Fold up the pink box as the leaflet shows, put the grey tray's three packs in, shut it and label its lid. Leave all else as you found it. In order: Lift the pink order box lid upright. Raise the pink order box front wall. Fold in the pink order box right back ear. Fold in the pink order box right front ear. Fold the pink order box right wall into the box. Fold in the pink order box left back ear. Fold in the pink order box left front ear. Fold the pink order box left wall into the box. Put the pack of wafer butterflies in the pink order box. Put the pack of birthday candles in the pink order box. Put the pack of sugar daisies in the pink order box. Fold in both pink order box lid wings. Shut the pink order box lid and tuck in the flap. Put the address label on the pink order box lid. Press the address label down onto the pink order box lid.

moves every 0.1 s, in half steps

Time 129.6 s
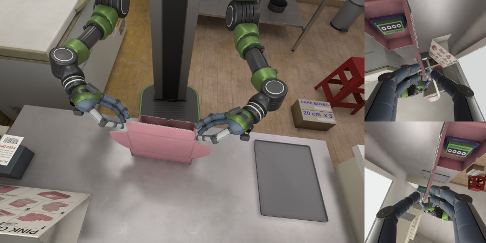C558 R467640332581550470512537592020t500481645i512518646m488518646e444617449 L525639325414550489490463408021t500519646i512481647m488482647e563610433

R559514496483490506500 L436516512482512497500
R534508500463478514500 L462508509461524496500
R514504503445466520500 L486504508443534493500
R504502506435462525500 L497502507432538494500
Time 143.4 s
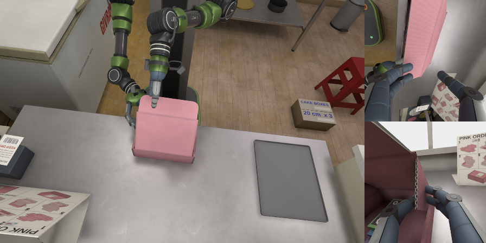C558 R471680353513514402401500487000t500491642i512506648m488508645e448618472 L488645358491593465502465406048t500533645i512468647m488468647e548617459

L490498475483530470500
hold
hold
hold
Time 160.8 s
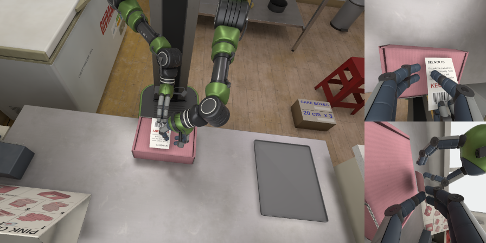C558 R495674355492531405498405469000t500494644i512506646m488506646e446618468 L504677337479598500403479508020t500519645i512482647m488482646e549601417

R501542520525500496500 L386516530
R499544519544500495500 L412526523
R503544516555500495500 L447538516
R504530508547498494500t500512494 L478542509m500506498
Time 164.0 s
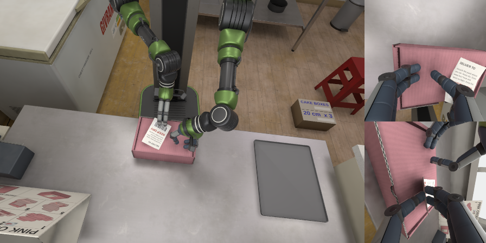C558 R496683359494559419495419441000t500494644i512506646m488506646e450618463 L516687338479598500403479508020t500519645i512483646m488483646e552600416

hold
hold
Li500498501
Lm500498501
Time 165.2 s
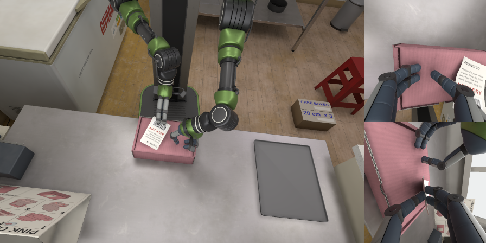C558 R495678357494555417496417445000t500494644i512506646m488506646e449618464 L516687338479598500403479508019t500519645i512483646m488483646e552600415

R492468488489500500500 Li500495502m500497501
R493470489489500500500
R495470490487500501500 Lm500496502
R495470490487500501500t500511495i500492497m500490495
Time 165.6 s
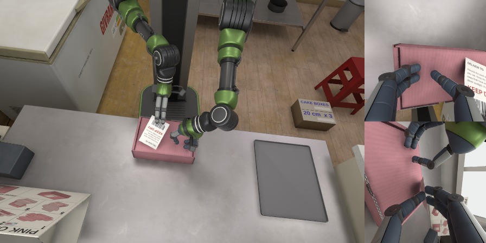C558 R494673355494550413496413451000t500494644i512506646m488506646e448618465 L516687338479598500403479508020t500519645i512483646m488483646e552600415

R496472492487500501500
R500472496487500501500 Li500494502
R503472499485500501500
R506472502485500501500
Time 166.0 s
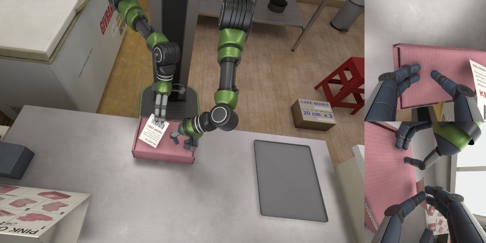C558 R493669354493544410496410456000t500494645i512507646m488506646e447618466 L516687338479598500403479508020t500519645i512483646m488482647e552600415

R507472505482500502500
R508474507480500501500 Lm500496501
R511480511478500502500 Li500494502
hold
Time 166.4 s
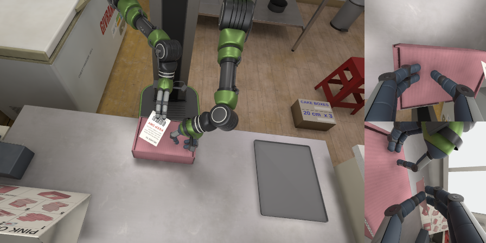C558 R495664354493534406497406467000t500494645i512507646m488506646e446618468 L516687338479598500403479508020t500519645i512483646m488482647e552600415

hold
R503496503496500500500
Li500493502
hold
hold
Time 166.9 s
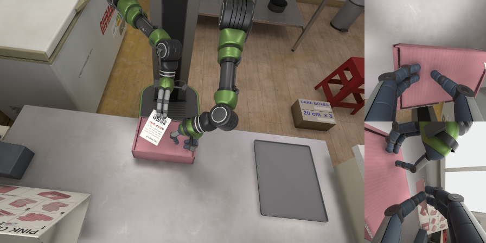C558 R495664355493531405497405469000t500494645i512507646m488506646e445618469 L516687338479598500403479508020t500519645i512482646m488482646e552600415

R496508500500484496500 Lm500496501
R493514502500468489500
R488520504499456485500
R486522503498450482500
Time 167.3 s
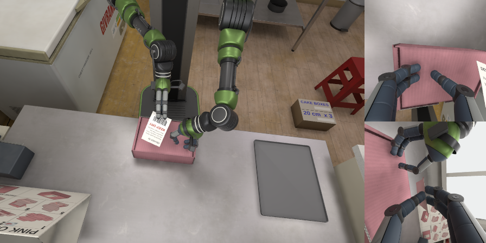C558 R495666355506531405498405469000t500494645i512507646m488506646e443618473 L516687338479598500403479508020t500519645i512482646m488482646e552600415

R486522503496448482500
R486520503496450483500 Lm500496502
R490512503496462488500
hold
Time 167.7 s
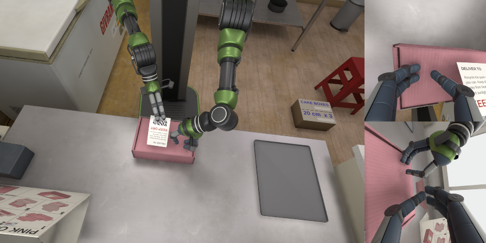C558 R493669355533528410497405469000t500494645i512507646m488506646e443617478 L515687338479598500403479508020t500519645i512482646m488482647e552600415

Li500493502
hold
hold
hold
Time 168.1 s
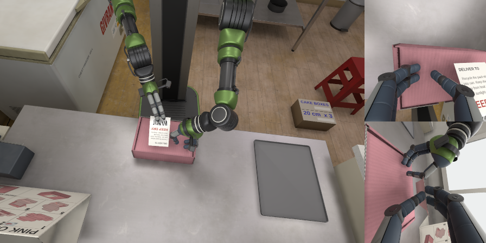C558 R493669355537527411497405469000t500494645i512507646m488506646e443617478 L515687338479598500403479508020t500519645i512482646m488482647e552600415

R504512501500502500500
R506522500500504500500
R508532501500506500500
R510534502502508501500 L501502503m500496501
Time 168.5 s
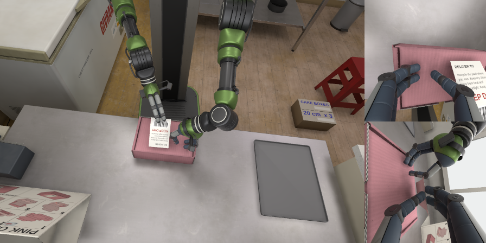C558 R494672355535527410497405469000t500494645i512507646m488506646e443617477 L515687338479598500403479508020t500519645i512482646m488482647e552600415

R507538509511506498500 L501488503
R507542515525504496500 L501470503
R502546518544502495500 L501456503i500494502
R502544518556500493500 L500450504i500502500m500502499
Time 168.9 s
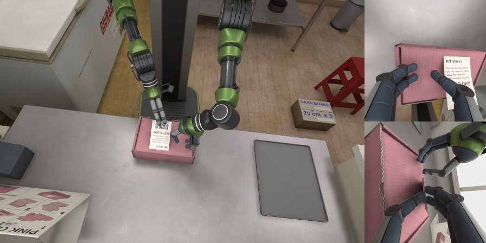C558 R495680357533539414494410456000t500494645i512507646m488506646e444618475 L516683338479598500403479508025t500519645i512476649m488478648e553602417

R501532513547498494500 L500462504i500505499m500503499
Li500506498
hold
Lm500501500
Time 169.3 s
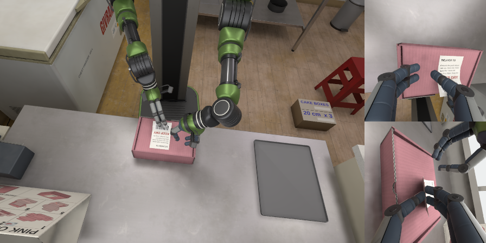C558 R495683358535552422493419442000t500494645i512507646m488506646e446618471 L516680338479598500403479508021t500519645i512481647m488481647e553603420

hold
hold
L466496506
L433496507
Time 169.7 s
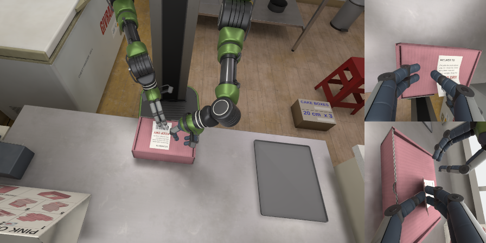C558 R495683358535553422493419442000t500494645i512507646m488506646e446618470 L514680339479598500403479508021t500519645i512481647m488482647e552603420

L405496509
L395496512
L391496512
L397498513
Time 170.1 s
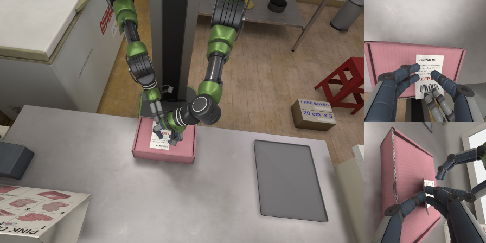C558 R495683358535552422493419442000t500494645i512507647m488506646e446618470 L498679340479598500403479508021t500519645i512481647m488482647e546602419

L424512510
L455530507
L482540504
L495540502
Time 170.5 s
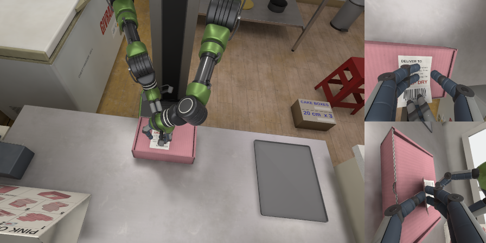C558 R495683358535552422493419442000t500494645i512507647m488506646e446618470 L490683340479598500403479508021t500519645i512481647m488482647e542599416

L499538502
L501534503
L501524503
hold
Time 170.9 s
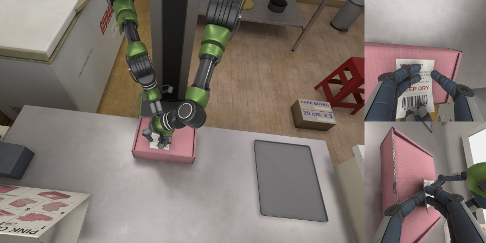C558 R495683358535552422493419442000t500493645i512506646m488506646e446618470 L490687340479598500403479508018t500519645i512483646m488485645e541596412

L502514507
Lm500496502
Li500497502m500494503
hold
Rt500508496i500493497m500493496 L500510506500500500500i500496503m500492504
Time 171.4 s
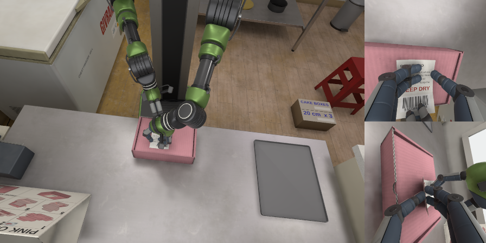C558 R495683358535552422493419442000t500493645i512506647m488506646e446618470 L490688340479598500402479508017t500519645i512484645m488486644e540595411

R499496502t500503499i500498499m500497499 Li500495503
R499494502t500499500i500501500m500501500 Lm500491504
R499492502t500498500i500502500m500502500 Li500494503m500490504
R499492502t500497500i500504500m500503500 Lm500489504
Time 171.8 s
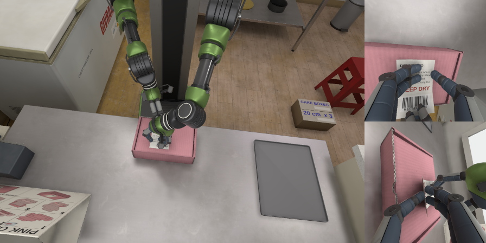C558 R495683358535552422493419442000t500491645i512507647m488507646e446618470 L490687340480598500402480508018t500519645i512484646m488485645e540595411

R500494504t500496500i500505500m500505500 Li500494503m500489505
R501494509t500488500i500512500m500512501 Li500493503m500488505
R501496513t500487499 Lm500488505
R503496516t500489499 Li500493503m500487505
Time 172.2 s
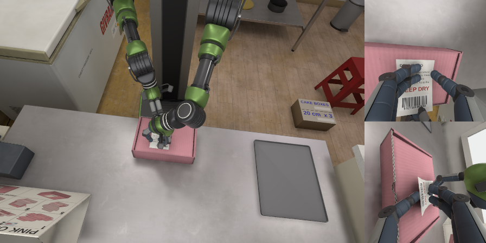C558 R495682359535552422493419442019t500480646i512516646m488516646e446618471 L490687340480598500402480508018t500519645i512483646m488485646e540595411

R503496520t500493498m500504500
R504494525 L503514510m500487504
R503494537t500499499 Li500492503m500487504
R504494546t500501499 Lm500486504
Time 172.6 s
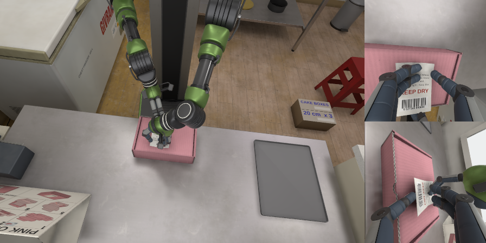C558 R495681361535552422493418443029t500474645i512520647m488520646e445618473 L490687339480598500402480508019t500519645i512484646m488484646e540596411

R502496539t500502500 Li500491503
Rt500503500
Rt500503500 Li500492503m500485504
R500500511t500504499
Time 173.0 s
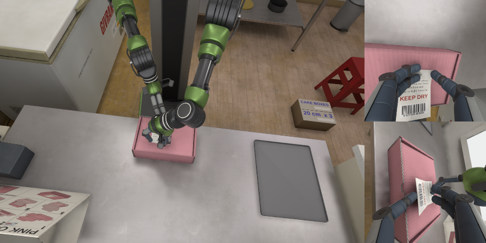C558 R495681365535552422493419442027t500476645i512520647m488520646e444617476 L490687340480598500402480508019t500519645i512483646m488483646e540595411

Rt500503500 Li500492503m500485504
hold
Lm500484504
Li500492503
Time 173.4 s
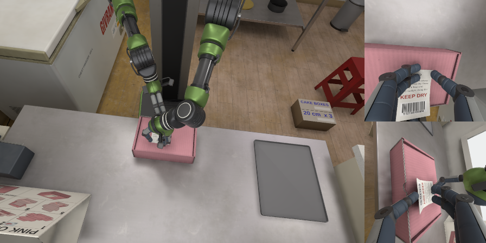C558 R495681366535552422493419442024t500479645i512520647m488520646e443617477 L490687340479598499402480508019t500519645i512483647m488483646e540595411

R501500498
Li500491503
R501500498
hold
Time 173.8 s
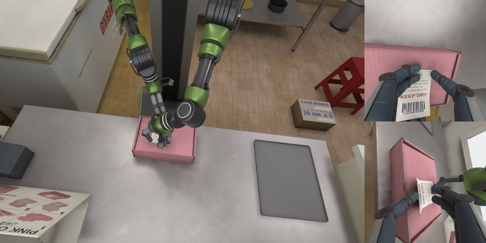C558 R495681366535552422493419442024t500479645i512520647m488520646e443617476 L490687340479598499402480508020t500519645i512483647m488483646e540595411

Li500491502m500483503
hold
hold
Li500491503m500483504
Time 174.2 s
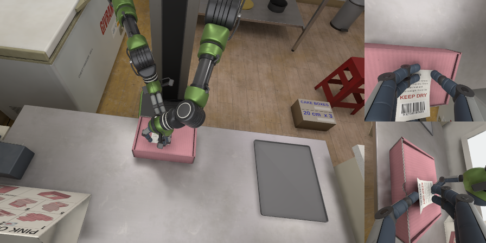C558 R495681365535552422493419442024t500479645i512520647m488520646e443617476 L489687340479598499402480508020t500519645i512482646m488482646e540595411

hold
hold
R502502505
R503502510501502503500
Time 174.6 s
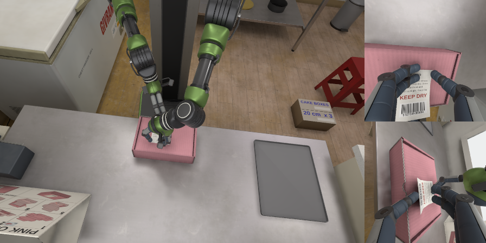C558 R495681365535552422493419442024t500479645i512520647m488520646e443617476 L489687340479598499402479508020t500519645i512482646m488482646e540595411

R505502510503512510500 Lm500483505
R506502507504524518500
R507500503503534527500
R509500499503538531500
